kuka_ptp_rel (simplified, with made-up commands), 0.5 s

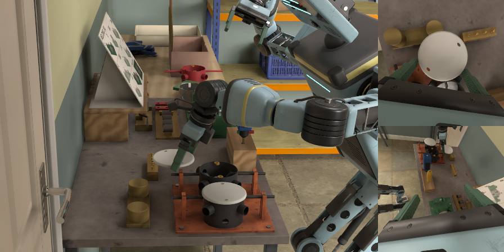R joints 65 80 23 134 -54 85 -24, 324 -281 1170, 45 62 -64, 89 -24 40, 110. L joints 128 37 -95 92 -92 71 23, 621 160 942, 31 -19 -93, -54 -84 -1, 109. Torso joints 363. Camera 950 1637 1630, -21 -91 -37, -98 22 2

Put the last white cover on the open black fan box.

R: PTP_REL {A1 -0.07, A2 -0.06, A3 -0.04, A4 -0.03, A5 -0.08, A6 0.02, A7 -0.05}
L: PTP_REL {A1 -1.54, A2 12.54, A3 2.44, A4 17.44, A5 3.55, A6 -0.18, A7 -14.66}
L: GRIP(104.3)
